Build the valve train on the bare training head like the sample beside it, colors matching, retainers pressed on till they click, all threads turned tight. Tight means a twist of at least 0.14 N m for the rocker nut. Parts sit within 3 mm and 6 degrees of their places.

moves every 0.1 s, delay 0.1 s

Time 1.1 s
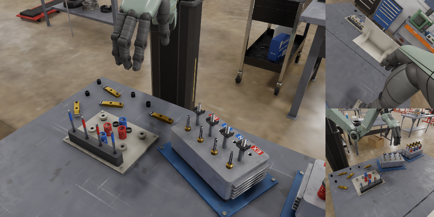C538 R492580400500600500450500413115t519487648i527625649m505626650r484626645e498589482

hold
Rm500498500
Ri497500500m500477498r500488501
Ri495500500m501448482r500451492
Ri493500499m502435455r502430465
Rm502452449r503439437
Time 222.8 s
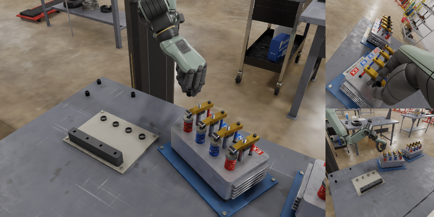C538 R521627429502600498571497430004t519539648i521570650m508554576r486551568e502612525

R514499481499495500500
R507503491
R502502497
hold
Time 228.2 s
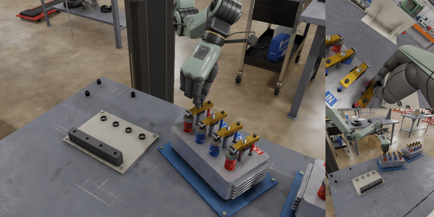C538 R526630422499600497435497424003t516540649i523571650m508554584r486550575e523611525

Rt504499500i499501500
Rt502496500i499503500
Rt501495500i499504500
Rt497497500i503502500
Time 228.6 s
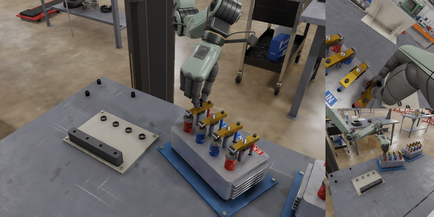C538 R526630422499600497435497424007t520538649i521573650m508554585r486550575e523611525

R500500500t490500500i508500500
Rt486505500i513495500
Rt487508500i512493500
Rt494508499i506492499
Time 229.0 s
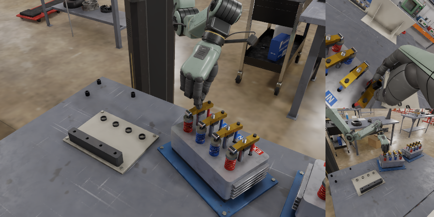C538 R526630422499600497435497424006t509538649i532572650m508554585r486550575e523611525

Rt502509499i499492498
Rt507509499i495491498
Rt509506500i495493499
Ri496495499
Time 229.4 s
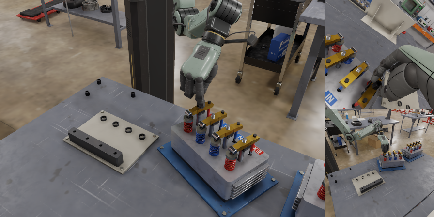C538 R526630422499600497435497424000t507545648i533564650m508554585r486550575e523611525

Rt508504500i496496498
Rt508505499i496496497
Rt509505498i495496497
Rt510505498i495495497
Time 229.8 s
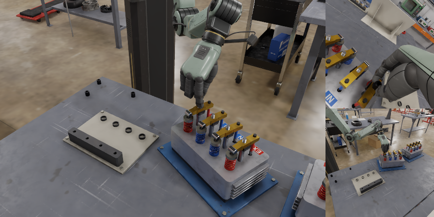C538 R526630422499600497435497424000t510543649i530567650m508554585r486550575e523611525

Rt511506498i495494498
Rt510507498i495493498
Rt509508497
Rt505499500i498500500
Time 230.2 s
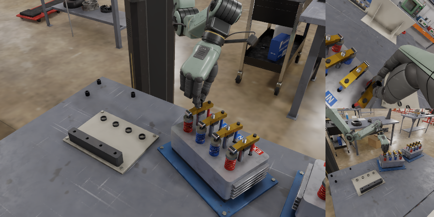C538 R526630422499600497435497424003t517540649i522571651m508554585r486550575e523611525

Rt503497499i500502499
Rt502495500i500504499
Rt499496499i501503499
Rt493499500i506501500
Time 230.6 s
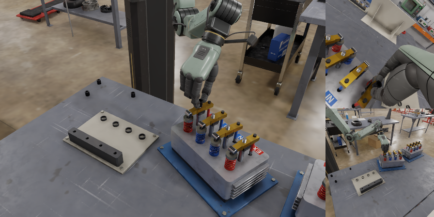C538 R526631422499600497435497424008t521536648i521574650m508554585r486550575e523611525

Rt487504500i511497500
R500500500t485507500i513493500
Rt490508500i508492500
Rt499508500i502492499
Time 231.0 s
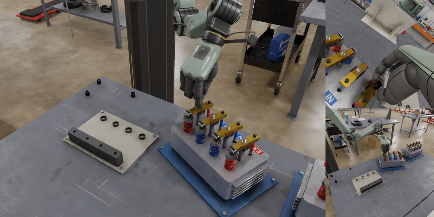C538 R526631422499600497435497424003t506540648i534570650m508554585r486550575e523611525

Rt506509499i496491498
Rt508509499i494491498
Rt508505500i496495499
Rt508504500
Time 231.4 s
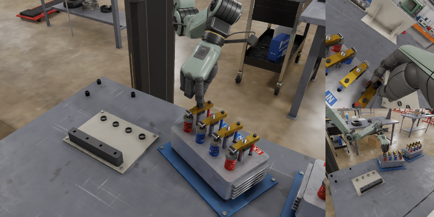C538 R526631422499600497435497424000t507545648i532565650m508554585r486550575e523611525

Rt509504499i497496498
Rt509504498i495496497
Rt510505498i494496497
Rt510506498i494495497
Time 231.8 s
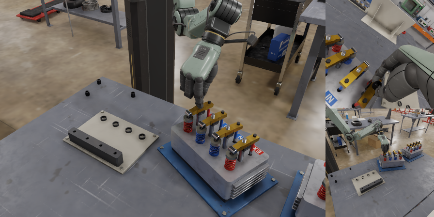C538 R526631422499600497435497424000t511542648i529568650m508554585r486550575e523611525

Rt510507498i495493497
Rt510508498
Ri499492498
Rt503499500i499501500
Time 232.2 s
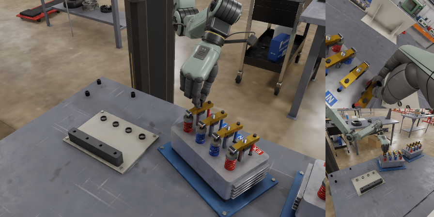C538 R526631422499600497435497424004t518540649i522571650m508554585r486550575e523611525

Rt502496500i499504500
Rt500495499
Rt496497499i504502499
Rt489501500i510499500
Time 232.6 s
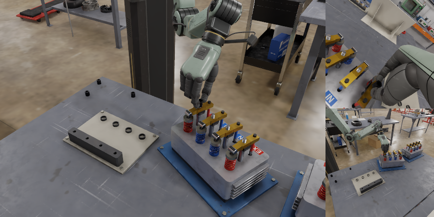C538 R526631422499600497435497424009t520536648i521574650m508554585r486550575e523611525

Rt486506500i513495500
Rt488508500i511493500
Rt495508499i504492499
Rt503509500i498491499
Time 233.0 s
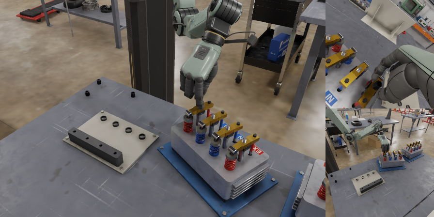C538 R526631422499600497435497424001t505541648i535569650m508554585r486550575e523611525

Rt508509499i495490498
Rt509505500i496494499
Ri496496498
Rt508504500i496496498
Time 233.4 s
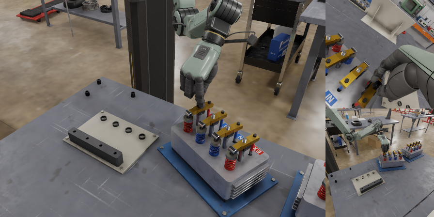C538 R526630422499600497435497424000t508545649i533565650m508554585r486550575e523611525

Rt509504499i496496498
Rt509505498i495495497
Rt511505498i495495497
Rt511506498i495494497
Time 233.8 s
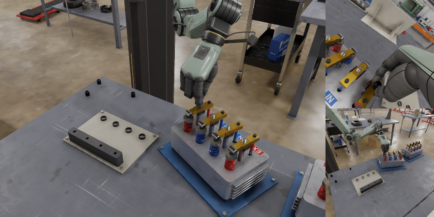C538 R526631422499600497435497424000t511542649i528568650m508554585r486550575e523611525

Ri495493497
Rt509508497
Rt505499500i498500500
Rt503497500i500503500
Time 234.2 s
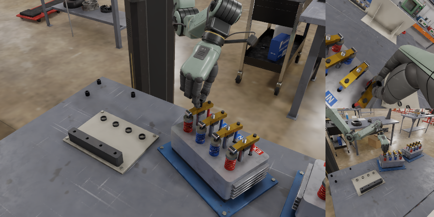C538 R526631422499600497435497424004t519540649i521571650m508554585r486550575e523611525

Rt501495500i499504500
Rt497496500i501503500
Rt491499500i507500500
Rt486505500i512496500
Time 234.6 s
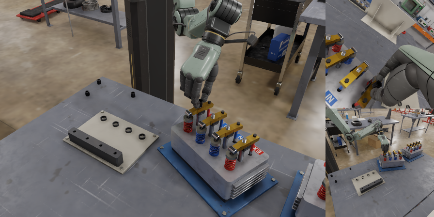C538 R526631422499600497435497424010t519535649i522575650m508554585r486550575e523611525

Rt486508500i513493500
Rt493509499i508493499
Rt501509499i501492499
Rt507509499i496491498
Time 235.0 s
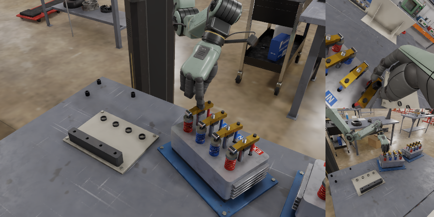C538 R526631422499600497435497424000t505543649i536568650m508554585r486550575e523611525

Rt508508499i494491498
Rt508504500i496495499
Ri496496498
R500501500t508504499i496496497
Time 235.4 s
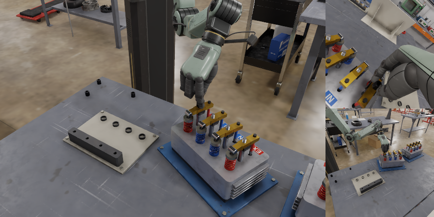C538 R526630422499600497435497424000t508545649i532565650m508554585r486550575e523611525

R500501500t509504498i495496497
Rt510505498i495495497
Rt511505498i495494498
Rt511507498i496493498
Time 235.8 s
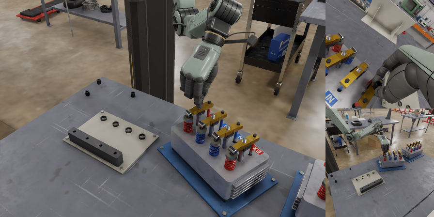C538 R526631422499600497435497424001t512542648i527569650m508554585r486550575e523611525

Rt510508498i497492498
hold
Rt503498499i498502499
Rt502495499i499504499
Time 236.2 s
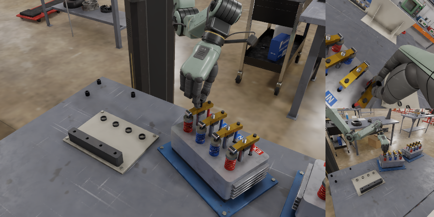C538 R526631422499600497435497424004t519540649i522571651m508554585r486550575e523611525

Rt500495499
Rt494498500i505502500
Rt488502500i511498500
Rt485507500i513494500
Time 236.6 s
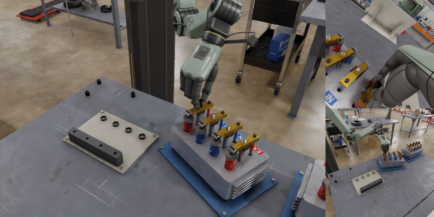C538 R526631422499600497435497424010t517535648i524575650m508554585r486550575e523611525

Rt490508500i510492500
Rt497508500i503492499
Rt505509500i497491498
Rt508509499i494491497
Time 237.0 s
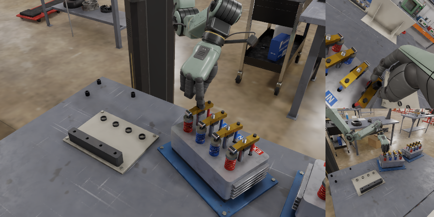C538 R526631422499600497435497424000t505544648i535566650m508554585r486550575e523611525

Rt508505500i495495499
Rt508504500
Rt508504499i497496498
Rt509504499i496495498
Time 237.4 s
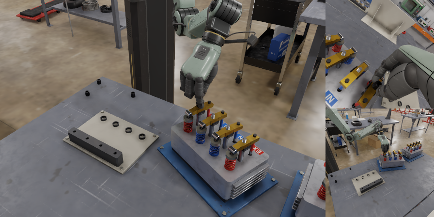C538 R526631422499600497435497424000t508544649i531566650m508554585r486550575e523611525

Rt510505498i495495497
Rt511506498i495495497
Ri495494497
Rt510508497
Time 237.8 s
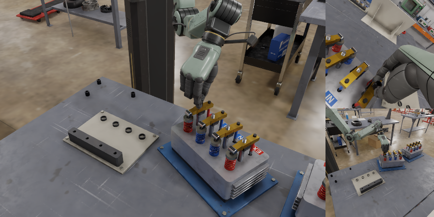C538 R526631422499600497435497424002t514541649i526570650m508554585r486550575e523611525

hold
Rt504499500i498501500
Rt502496500i498504500
Rt502495500i499504500
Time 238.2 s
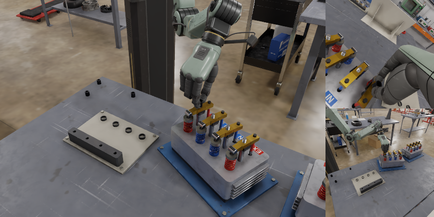C538 R526631422499600497435497424005t519539649i522572650m508554585r486550575e523611525

Rt497497500i503503500
Rt491500500i509499500
Rt486505500i513495500
Rt487508500i512493500
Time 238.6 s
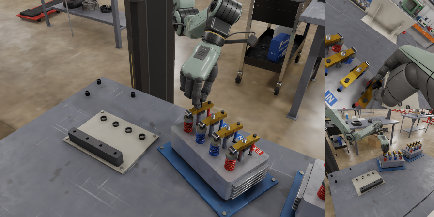C538 R526631422499600497435497424009t514536649i527574650m508554585r486550575e523611525

Rt493509499i505493499
Rt502509499i499492498
Rt507509499i495490498
Rt509506500i495493499
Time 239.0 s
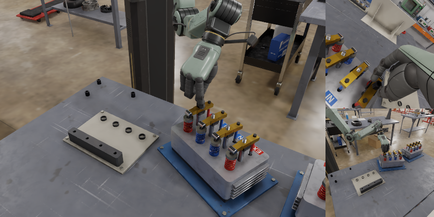C538 R526631422499600497435497424000t506545648i534565649m508554585r486550575e523611525

hold
Rt508504500i496496498
R500501500t508504499
Rt509505498i495496497
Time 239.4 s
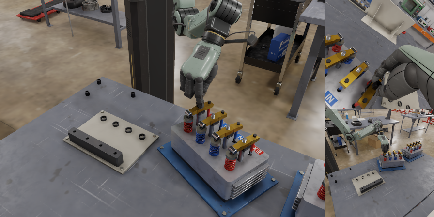C538 R526631422499600497435497424000t509544649i531566650m508554585r486550575e523611525

Rt511505498i495495497
Rt511506498i494495497
Rt510507497i495493497
Rt509508497
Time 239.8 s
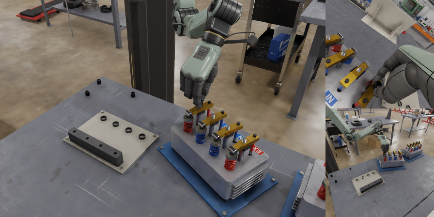C538 R526631422499600497435497424002t515540649i524570650m508554585r486550575e523611525

Rt505499500i498500500
Rt503497500i499502500
Rt502495500i500505500
Rt499496500i501503500
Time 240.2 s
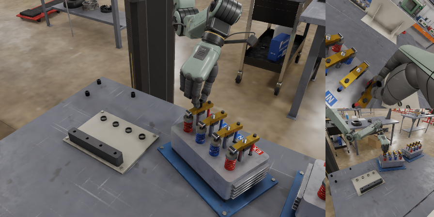C538 R526631422499600497435497424006t520538649i521573650m508554585r486550575e523611525

Rt493499500i506501500
Rt487504500i511497500
Rt486508500i513493500
Rt491508500i509492500
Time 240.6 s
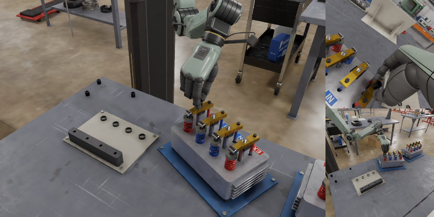C538 R526631422499600497435497424008t511537649i530573650m508554585r486550575e523611525

Rt499508500i502492499
Rt505509499i496491498
Rt508509499i494491497
Rt508505499i496495498
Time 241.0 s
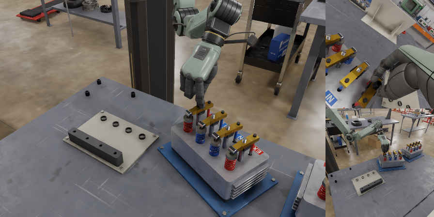C538 R526631422499600497435497424000t507545649i533564650m508554585r486550575e523611525

Ri497496498
Rt508504499i496496498
Rt509505499i495496498
Rt510505498i495495497
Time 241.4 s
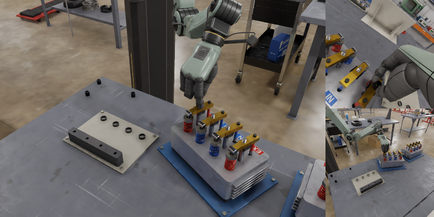C538 R526631422499600497435497424000t509543649i530567650m508554585r486550575e523611525

Rt511506498i495495497
Rt510507497i495493497
Rt510508498
Ri498492498
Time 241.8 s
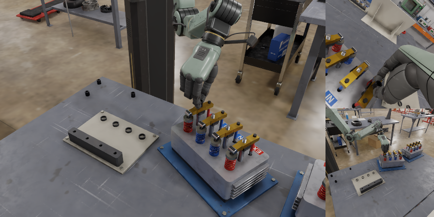C538 R526631422499600497435497424003t516540649i523570650m508554585r486550575e523611525

Rt504499500i499501500
Rt502496500i499504500
Rt500495499
Rt495497499i504502499
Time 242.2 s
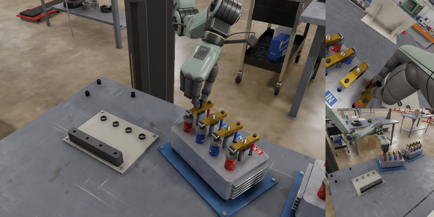C538 R526631422499600497435497424007t521537649i521573650m508554585r486550575e523611525

Rt489501500i510499500
Rt485506500i513495500
Rt488508500i511493500
Rt495509500i504492499
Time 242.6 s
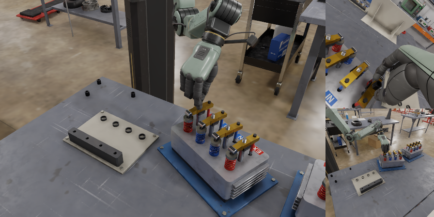C538 R526631422499600497435497424005t508538649i533572650m508554585r486550575e523611525

Rt504509500i498491499
Rt508509499i495491498
Rt509505500
Ri496496498
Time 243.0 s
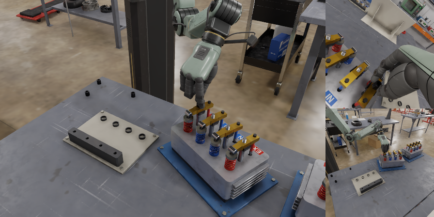C538 R526631422499600497435497424000t507546649i533564650m508554585r486550575e523611525

Rt508504499i496496498
Rt509504499i496496498
Rt510504498i495495497
Rt511505498i495495497
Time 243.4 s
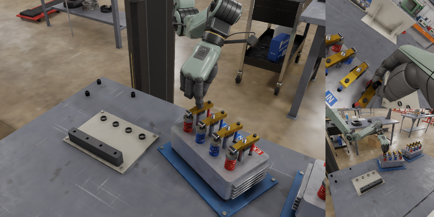C538 R526631422499600497435497424000t510543649i530567650m508554585r486550575e523611525

Rt511506497i495494497
Rt510507498i495493498
Rt509508498i497492498
Rt504499500i498500500
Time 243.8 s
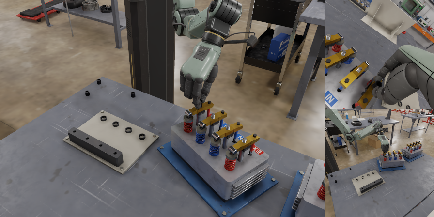C538 R526631422499600497435497424004t518540649i522571650m508554585r486550575e523611525

Rt502497500i499503500
Rt501495499i500504499
Rt498497499i502503499
Rt491499500i507500500
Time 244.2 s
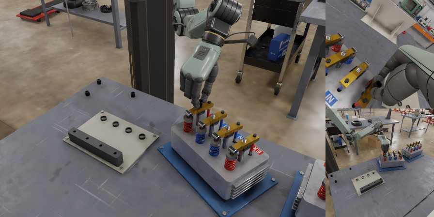C538 R526631422499600497435497424009t521536648i521574650m508554585r486550575e523611525

Rt486504500i512496500
Rt486508500i512493500
Rt492509500i507493499
Rt500509500i500492499
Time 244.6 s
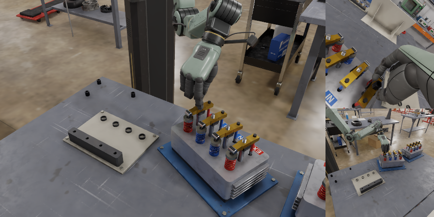C538 R526631422499600497435497424003t506540648i534570650m508554585r486550575e523611525

Rt507509499i496491498
Rt508508499i495491498
Rt508504500i496495499
Rt508504500
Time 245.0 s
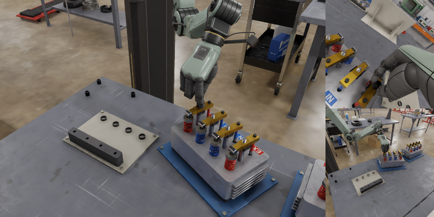C538 R526631422499600497435497424000t507546648i532564650m508554585r486550575e523611525

Rt509504499i496496498
R500501500t510504498i496496497
Rt511504498i495495497
Rt511506498i495495497
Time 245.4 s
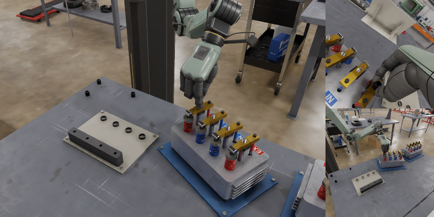C538 R526631422499600497435497424000t510543648i529568650m508554585r486550575e523611525

Rt511507498i495494497
Rt510508498
Ri498492498
Rt503498500i498502500
